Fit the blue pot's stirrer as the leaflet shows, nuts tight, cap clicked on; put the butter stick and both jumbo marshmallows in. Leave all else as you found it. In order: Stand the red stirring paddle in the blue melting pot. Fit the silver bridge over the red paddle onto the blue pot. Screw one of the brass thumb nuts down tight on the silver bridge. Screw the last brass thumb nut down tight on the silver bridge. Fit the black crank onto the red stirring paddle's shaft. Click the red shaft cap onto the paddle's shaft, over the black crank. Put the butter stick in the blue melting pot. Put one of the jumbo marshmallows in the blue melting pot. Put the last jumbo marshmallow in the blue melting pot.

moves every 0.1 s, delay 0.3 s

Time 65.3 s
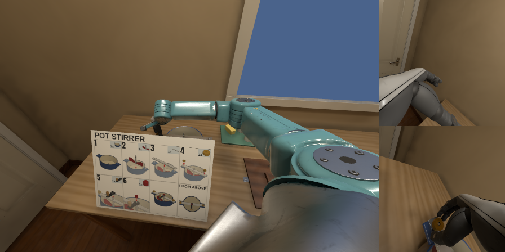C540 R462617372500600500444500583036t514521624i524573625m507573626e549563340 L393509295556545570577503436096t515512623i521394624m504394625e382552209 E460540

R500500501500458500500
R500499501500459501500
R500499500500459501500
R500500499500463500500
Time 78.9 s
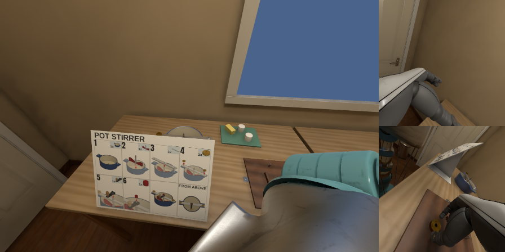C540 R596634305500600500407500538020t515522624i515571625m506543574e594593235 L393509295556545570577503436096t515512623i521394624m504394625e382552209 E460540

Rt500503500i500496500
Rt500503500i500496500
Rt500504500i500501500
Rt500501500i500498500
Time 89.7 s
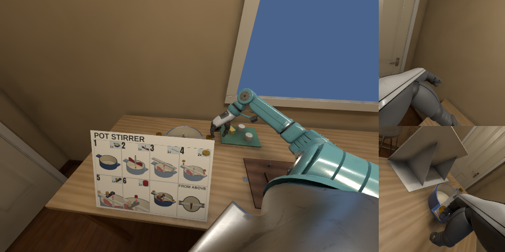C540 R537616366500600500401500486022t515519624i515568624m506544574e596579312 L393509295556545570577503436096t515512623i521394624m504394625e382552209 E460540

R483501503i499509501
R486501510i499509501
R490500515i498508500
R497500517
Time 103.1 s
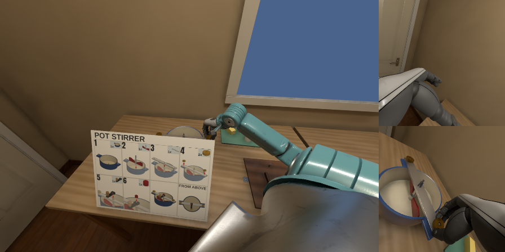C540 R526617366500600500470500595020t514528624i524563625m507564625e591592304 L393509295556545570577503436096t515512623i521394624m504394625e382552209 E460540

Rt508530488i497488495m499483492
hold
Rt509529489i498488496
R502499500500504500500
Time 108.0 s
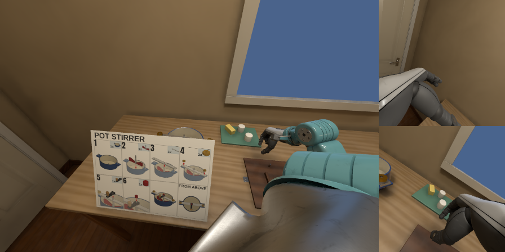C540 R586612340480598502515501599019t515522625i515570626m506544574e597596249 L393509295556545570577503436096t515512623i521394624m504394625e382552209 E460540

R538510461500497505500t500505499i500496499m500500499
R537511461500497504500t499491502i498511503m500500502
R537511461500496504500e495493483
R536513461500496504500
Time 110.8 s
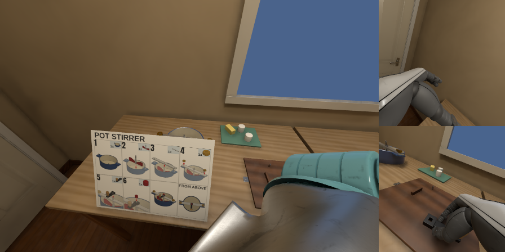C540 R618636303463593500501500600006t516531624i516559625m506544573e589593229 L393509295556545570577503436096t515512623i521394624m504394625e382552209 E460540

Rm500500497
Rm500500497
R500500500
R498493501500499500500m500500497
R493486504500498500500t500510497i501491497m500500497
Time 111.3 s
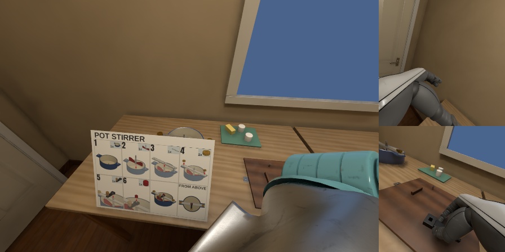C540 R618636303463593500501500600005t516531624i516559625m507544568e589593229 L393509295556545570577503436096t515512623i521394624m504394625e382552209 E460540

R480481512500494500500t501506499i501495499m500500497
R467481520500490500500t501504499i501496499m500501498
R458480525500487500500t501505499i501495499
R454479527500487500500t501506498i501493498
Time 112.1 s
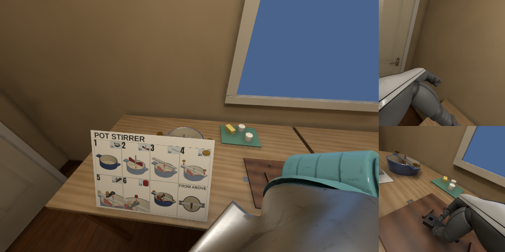C540 R596623315464593492479501598006t516531624i516560625m507545563e592593233 L393509295556545570577503436096t515512623i521394624m504394625e382552209 E460540

R453481528500486500500
R452482528500486501500t501508498i501493498
R452484528500486501500t500506498i500494498
R452487527500486501500t501507498i501492498
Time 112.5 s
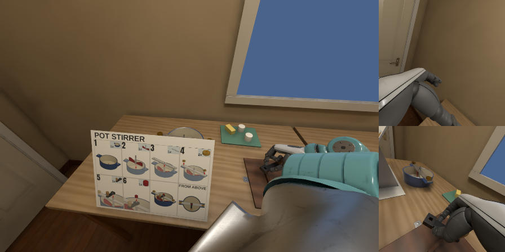C540 R577615327467593485459501591006t516532624i516559625m507545563e599594246 L393509295556545570577503436096t515512623i521394624m504394625e382552209 E460540

R451488528501486500500t501509497i501491497
R451489528501486500500t501511497i502490497
R451491528500486500500t501512497i502489496
R450493529500486501500e493492558
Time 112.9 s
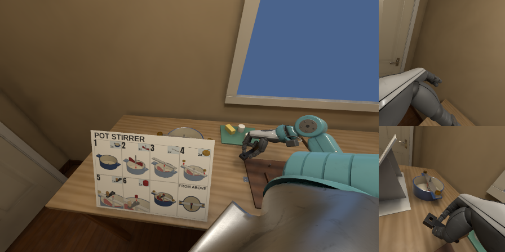C540 R557609338470593478441501581006t516531624i516560625m507545562e603593267 L393509295556545570577503436096t515512623i521394624m504394625e382552209 E460540

R450495529500487501500
R449497529501487501500
R449499529501486501500
R450500529501486501500
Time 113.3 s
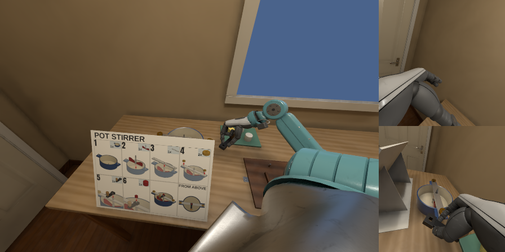C540 R536606350475593472426501567005t516532624i517560625m507545562e601589292 L393509295556545570577503436096t515512623i521394624m504394625e382552209 E460540

R451500529501487501500e466488548
R452500528501488501500e455496543
R453501527500488501500
R455502525500488501500
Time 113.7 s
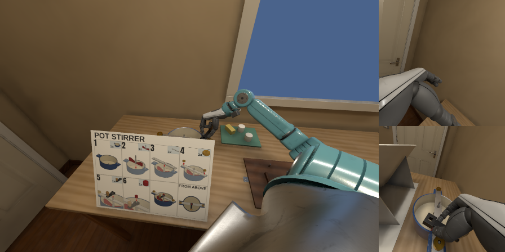C540 R516605361482593468414501551005t516532624i517560625m507545562e591581315 L393509295556545570577503436096t515512623i521394624m504394625e382552209 E460540

R466506518501491501500
R481511509501495501500
R493509503
R498504501t501507498i500493498
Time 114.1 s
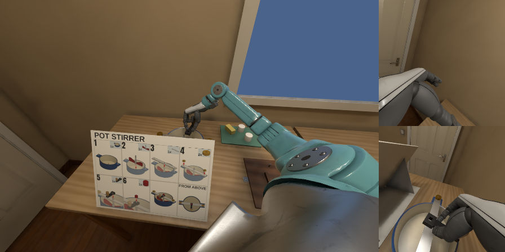C540 R499607371487593465407501537005t516532624i517560625m507545562e571581327 L393509295556545570577503436096t515512623i521394624m504394625e382552209 E460540

Rt501504499i499496499
Ri500496499m500500501
Rm500500502
R500499500501500500500
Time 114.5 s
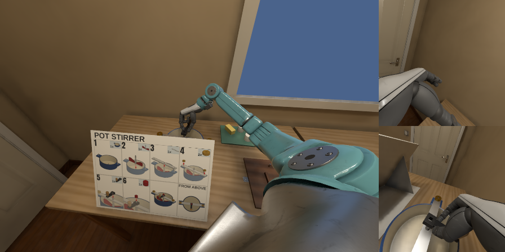C540 R497609372487593465407500536006t516532624i516560625m507545562e568582328 L393509295556545570577503436096t515512623i521394624m504394625e382552209 E460540

R500499500503500500500
R500499499505500499500
R500499499507500499500
R499499499507500499500
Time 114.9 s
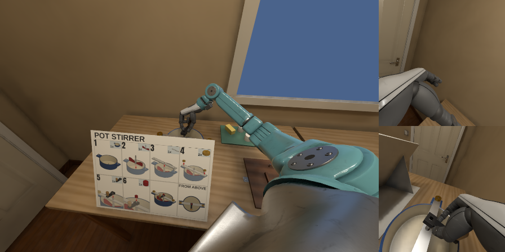C540 R497609372487593467407500536006t516531624i516560626m507545564e569582328 L393509295556545570577503436096t515512623i521394624m504394625e382552209 E460540

R499499500506500499500
R500501500
R500506500
R500508500
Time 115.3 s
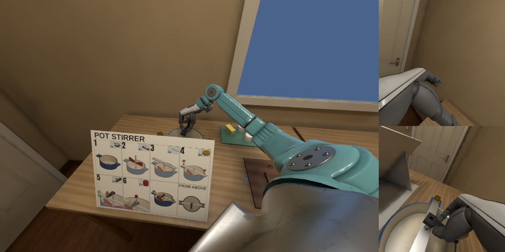C540 R497609372488596475407498536006t516531624i516560626m507545564e571582327 L393509295556545570577503436096t515512623i521394624m504394625e382552209 E460540

hold
R500501500501500500500
hold
hold
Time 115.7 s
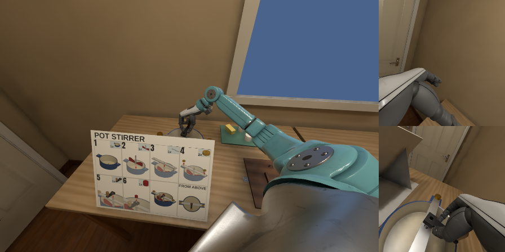C540 R497611372489596476407498535006t516531624i516560626m507545564e571583326 L393509295556545570577503436096t515512623i521394624m504394625e382552209 E460540

hold
R500501499501499500500
R500501499503498500500
R500502499503498500500
R500504500
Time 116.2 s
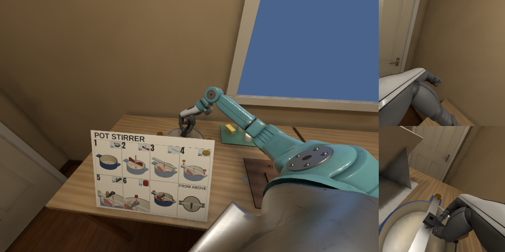C540 R497611372489597477406497535006t516531624i516560626m507545564e572583326 L393509295556545570577503436096t515512623i521394624m504394625e382552209 E460540

R500506500
R500506500
R500506500
R500506500
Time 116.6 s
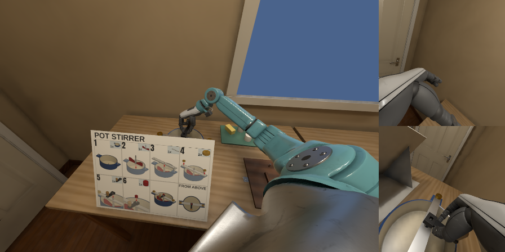C540 R497612372489597480406496533006t516531624i516560626m507545564e572584325 L393509295556545570577503436096t515512623i521394624m504394625e382552209 E460540

R500506500
R501506500
R501504500
hold
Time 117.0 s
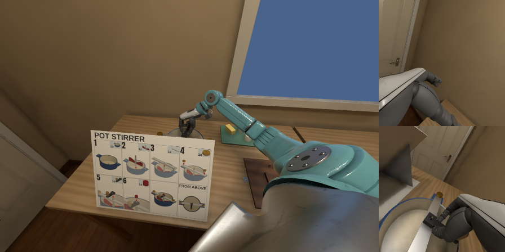C540 R497615372489597480406496533006t516531624i516560626m507545564e572585325 L393509295556545570577503436096t515512623i521394624m504394625e382552209 E460540

hold
Rt500502499i501497499
Rt500501500i500499500
Rt500499500i500501500
Rt500498500i499502500
Rt500498500i500502500
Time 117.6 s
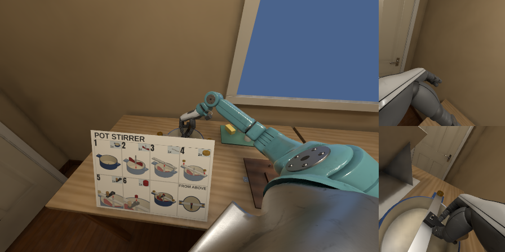C540 R497616372489597480406496533007t516531624i516561626m507545564e572585324 L393509295556545570577503436096t515512623i521394624m504394625e382552209 E460540

Rt500497500i500503500
Rt500499500
Ri500503500m500498504
R499497500t500497500i500504500m500499503
R499489500i499504500m500497505
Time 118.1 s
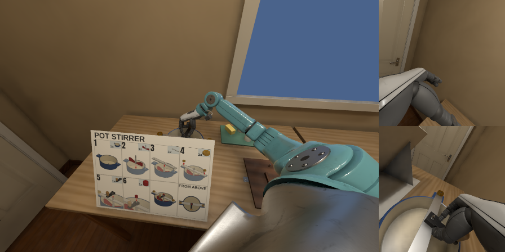C540 R497616372489597480406496533011t516528624i516564626m507545564e572585324 L393509295556545570577503436096t515512623i521394624m504394625e382552209 E460540

R502480500500501500500m500498504
R506475499500502501500t500498501m500499504
R514477496500504502500
R528489491499510503500t499499500m499501502
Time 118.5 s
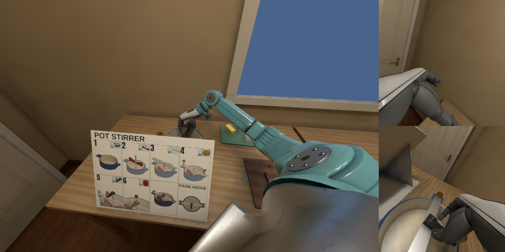C540 R497612372489597480406496534014t516526624i515569626m507542570e573584325 L393509295556545570577503436096t515512623i521394624m504394625e382552209 E460540

R540499488498515505500
R545504486498517506500m500501502e548501462
R547505485499517506500m500501502e541508455
R548507484498518505500e532516449
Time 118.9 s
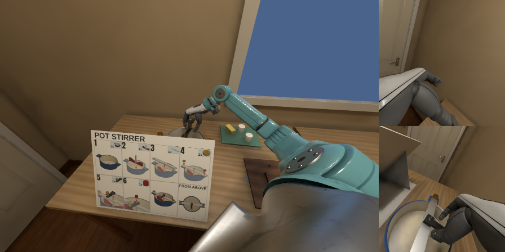C540 R507607369482596481412492546016t515524624i515569626m506542572e586581319 L393509295556545569577503436096t515512623i521394624m504394625e382552209 E460540

R550507484498518505500
R551507485498519505500
R552508484498519505500
R551508484498519505500
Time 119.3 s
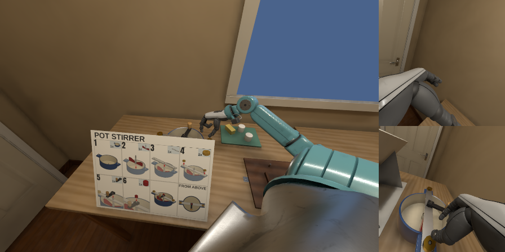C540 R526608363469594486427486567017t515524624i515569626m506543574e600587299 L393509295556545569577503436096t515512623i521394624m504394625e382552209 E460540

R551508484498518506500
R550508484498518506500
R550508484498518505500
R549508483498518505500
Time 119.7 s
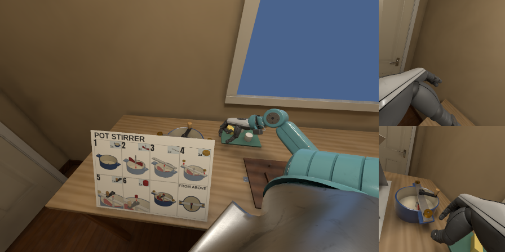C540 R547611356458591494449482584017t515524624i515569626m506543574e603593275 L393509295556545569577503436096t515512623i521394624m504394625e382552209 E460540

R549508483498518506500
R550507484498519506500
R549507484498519506500
R549507484498518505500
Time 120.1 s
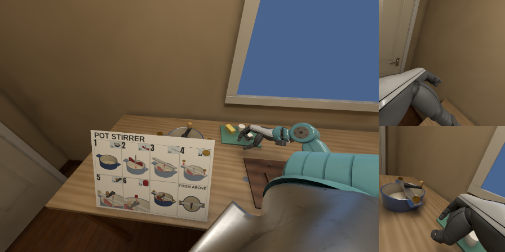C540 R568614350450587504475481595017t515524624i515569626m506543574e600595257 L393509295556545570577503436096t515512623i521394624m504394625e382552209 E460540

R549507484498518505500
R549507484499518506500
R548507484499519506500
R548507484498519505500
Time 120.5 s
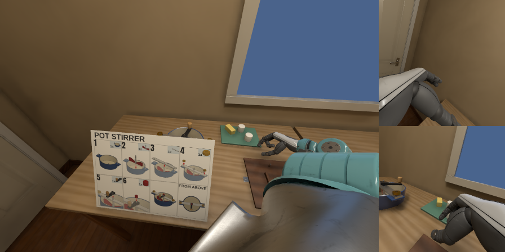C540 R588616343446583516502483598017t515524624i515569626m506543574e597595245 L393509295556545570577503436096t515512623i521394624m504394625e382552209 E460540

R548507483498518505500
R548507483499518506500
R548506484499519506500
R548506484498519505500
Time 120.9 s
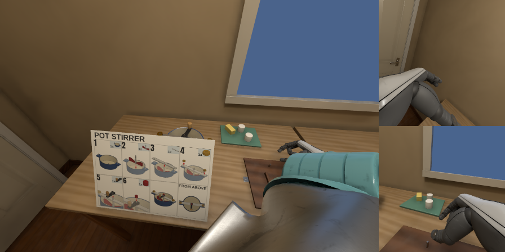C540 R609619337445578529530486594017t515524624i515569626m506543574e594595239 L393509295556545570577503436096t515512623i521394624m504394625e382552209 E460540

R548507484498518505500
R547507484499518505500
R542509487499518505500
R530514494498518505500
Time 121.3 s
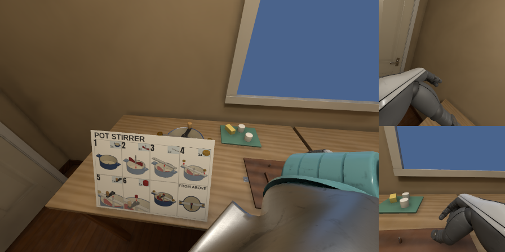C540 R629621331448574542555492583017t515524624i515569626m506543574e594594237 L393509295556545570577503436096t515512623i521394624m504394625e382552209 E460540

R515518501498516505500
R503518506499512503500
R497514506500508502500
R496507504
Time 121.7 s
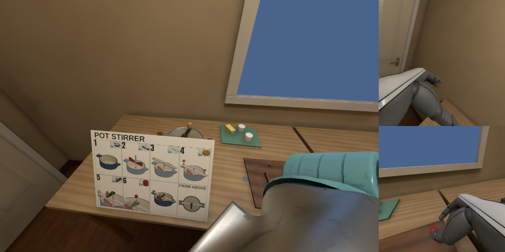C540 R642627328454571553574498567017t515524624i515569626m506543574e594594237 L393509295556545570577503436096t515512623i521394624m504394625e382552209 E460540

hold
hold
R497506503
R495511506t500502500i500495500
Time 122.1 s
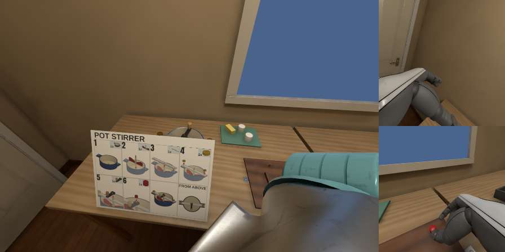C540 R641630330456570556579500562017t515524624i515569626m506543574e592596238 L393509295556545570577503436096t515512623i521394624m504394625e382552209 E460540

R494513508t500505500i500493500
R494511507
R496507504t500504500i501493499
R499503502t500504500i501493500
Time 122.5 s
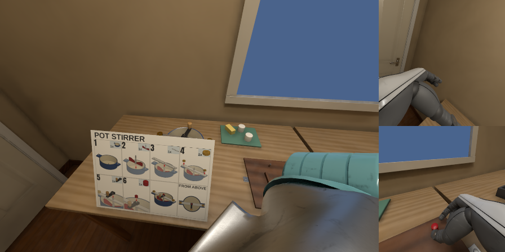C540 R640634332456570556579500562013t515526624i515566626m506543574e591598239 L393509295556545570577503436096t515512623i521394624m504394625e382552209 E460540

R500501501t500504500i501494500
Rt500501500i500499500
R499501500t501504499i501496498m500500499
Rt501508497i501492496m500500497
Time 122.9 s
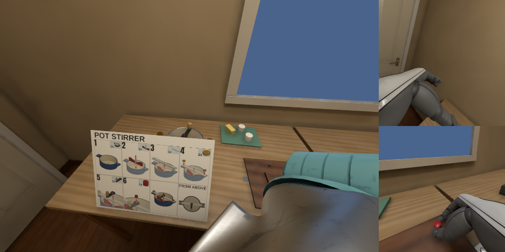C540 R639636333456571556579500562007t515530625i516560626m506543574e590599240 L393509295556545570577503436096t515512623i521394624m504394625e382552209 E460540

Rt501510497i502490496
Ri501491497m500500497
Rt500510497m500500497
R499496500m500500497
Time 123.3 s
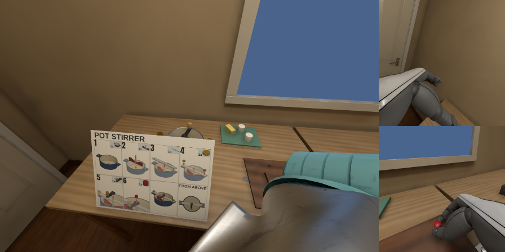C540 R638636333456571556579500562005t516530624i516558625m506544572e590599240 L393509295556545570577503436096t515512623i521394624m504394625e382552209 E460540

R497489501500499500500m500500497
R489484503500495500500
R476484507500489500500t501506499i501493498m500500497
R465484510500484500500t501503500i501496499m500500497
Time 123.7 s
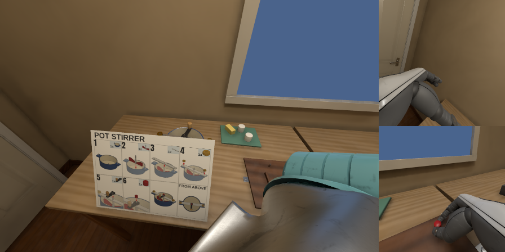C540 R638634333456571556578500562005t515531624i516559625m506544569e590598239 L393509295556545570577503436096t515512623i521394624m504394625e382552209 E460540

R460483512500481500500m500501498
R458483512500480500500t501505499i501495499
R457483512500481500500t501507498i501494498
R456483512500481501500t501508498i501493498m500500499
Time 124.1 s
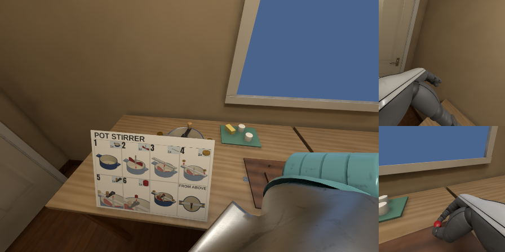C540 R625627337446571546564499577006t515530624i516559625m506544565e592596239 L393509295556545570577503436096t515512623i521394624m504394625e382552209 E460540

R457482512500480501500t501509498i501492498m500500498
R457483512500480500500t501510497i501491497
R457484513500481500500
R456485513500481500500i501490496
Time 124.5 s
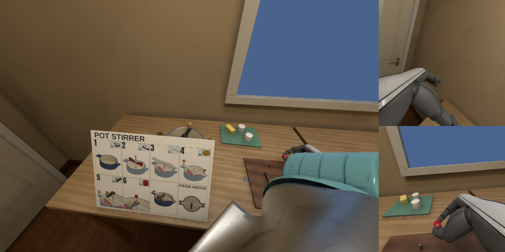C540 R606620341435571529540500591006t515531624i516559625m506545564e595595241 L393509295556545570577503436096t515512623i521394624m504394625e382552209 E460540

R456485513500480501500
R456486513500480501500
R456488513500481500500
R456489513500481500500
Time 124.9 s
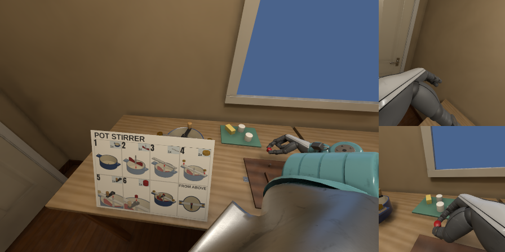C540 R588613345430571510513500599005t515531624i516558625m506545563e600593249 L393509295556545570577503436096t515512623i521394624m504394625e382552209 E460540

R455490513500481500500
R454491513500481500500
R453492513500481500500
R453493513500481501500
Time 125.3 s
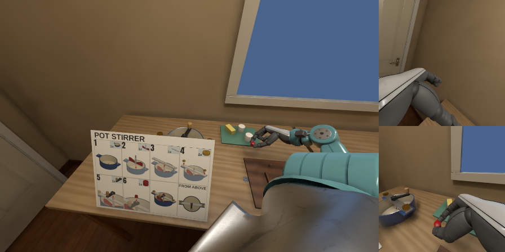C540 R569609350430571490485500599005t515531624i516558625m506545563e604592262 L393509295556545570577503436096t515512623i521394624m504394625e382552209 E460540

R452494513500481501500
R452495513500481500500
R452497513500481500500
R452498513500481500500
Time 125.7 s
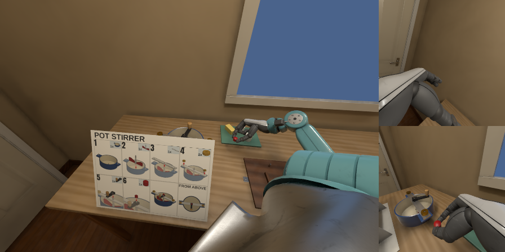C540 R549606355436571471458500591005t515531624i516558625m506545563e604590279 L393509295556545570577503436096t515512623i521394624m504394625e382552209 E460540

R451499513500481500500
R451500513500481500500
R451500513501481501500
R451500513501481501500
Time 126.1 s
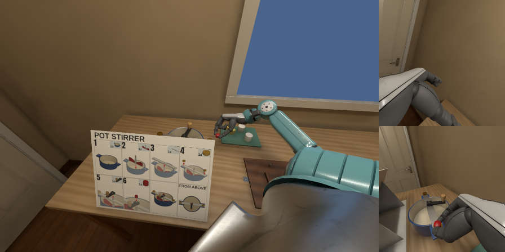C540 R529605360447571453435501576005t515531624i516558625m506545563e599586300 L393509295556545570577503436096t515512623i521394624m504394625e382552209 E460540

R451500513500482501500
R453500513500482500500
R456501511501482500500
R466504508501486500500
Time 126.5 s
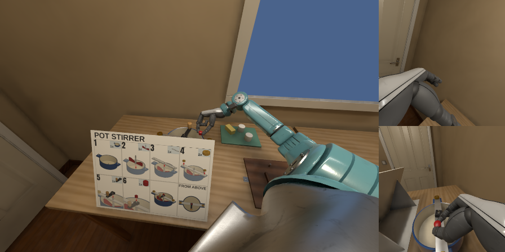C540 R510605364461570440416500555005t515531624i516558625m506545563e584583320 L393509295556545570577503436096t515512623i521394624m504394625e382552209 E460540

R479509504
R491510502500498500500
R497506501
hold
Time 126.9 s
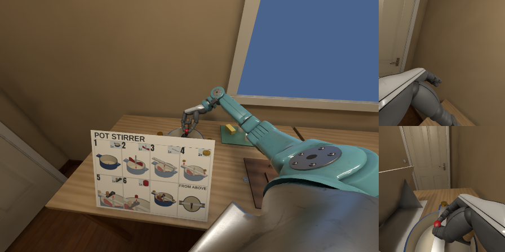C540 R497607368474570434407501537005t515531624i516558625m506545563e565582329 L393509295556545570577503436096t515512623i521394624m504394625e382552209 E460540

hold
hold
R499500500
R497501501499500501500
R497502500
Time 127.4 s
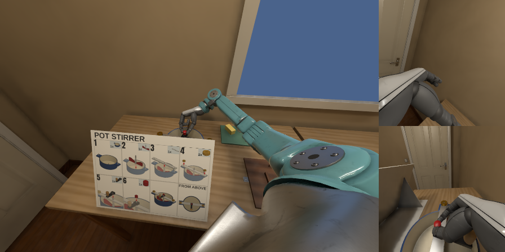C540 R496609368474571434407500537005t515531624i516558625m506545563e563582330 L393509295556545570577503436096t515512623i521394624m504394625e382552209 E460540

R499502500
hold
hold
hold
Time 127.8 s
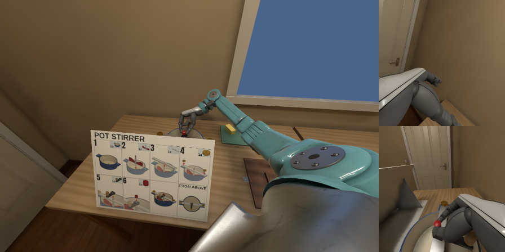C540 R495609368474570433407500537005t515531624i516558625m506545563e562582330 L393509295556545570577503436096t515512623i521394624m504394625e382552209 E460540

hold
R500501500
R499502500499500500500
R499504500
R500505500
R501506500
R500500500
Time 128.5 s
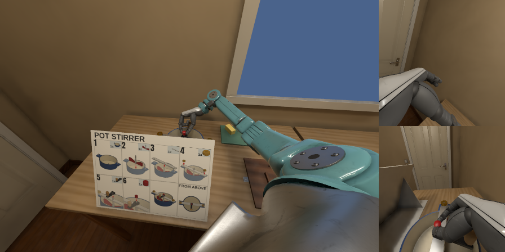C540 R495610368473569433407500537005t515531624i516558625m506545563e561582330 L393509295556545570577503436096t515512623i521394624m504394625e382552209 E460540

hold
hold
hold
hold
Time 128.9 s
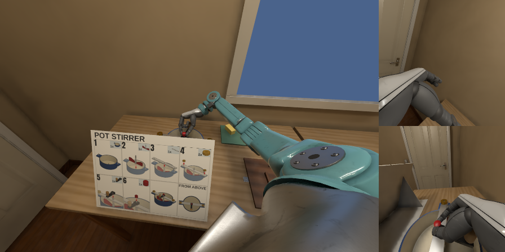C540 R494611368473569433407500537005t516531624i516558625m506545563e561582330 L393509295556545570577503436096t515512623i521394624m504394625e382552209 E460540

hold
R501497500
R501496500
R501497500500500501500
R501499500500500503500
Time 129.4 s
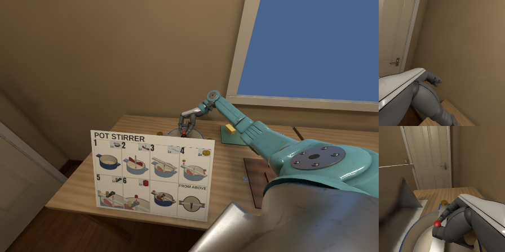C540 R495610368473569433407500537005t516531624i516558625m506545563e561582330 L393509295556545570577503436096t515512623i521394624m504394625e382552209 E460540

hold
hold
hold
hold
